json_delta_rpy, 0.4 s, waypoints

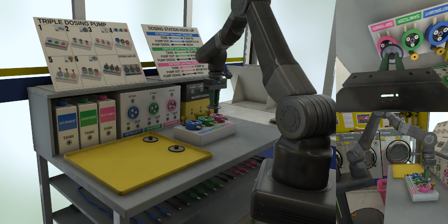R 441 -468 136, 0 0 -100, 49 87 0, 16. Base. Camera 93 826 418, 40 -88 -24, -91 -42 1

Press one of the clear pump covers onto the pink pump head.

{"arm": {"position": {"x": -7.6, "y": -13.1, "z": -11.6}, "rotation": {"roll": -0.4, "pitch": 0.2, "yaw": 8.5}, "grip": 0.07}, "base": {"forward": -0.1, "left": -0.1, "turn_left": 0.0}}
